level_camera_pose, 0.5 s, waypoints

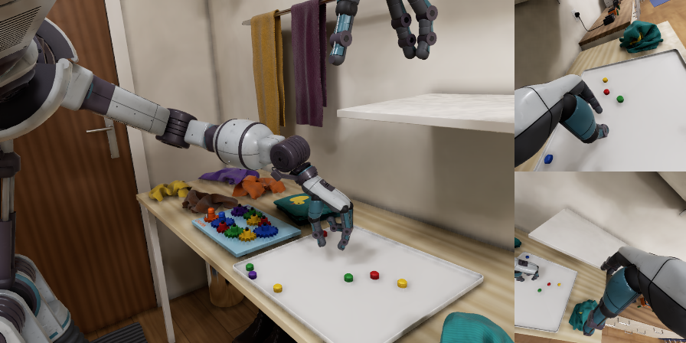R 183 -7 608, 0 100 0, 92 0 38, 119, tips 21 -14 152, 30 130 154, 6 130 155. L 155 450 908, -4 100 -7, -90 0 43, 16, tips 21 -33 153, 23 -84 155, 8 -54 93. Camera 518, -2 26 96, 100 8 0
R546498402500600500592500538119t500500500i500500500m500500500 L539613477496600493410500543016t500500500i500500500m500500500

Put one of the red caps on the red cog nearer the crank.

L559616459497600493410501543016t500501500
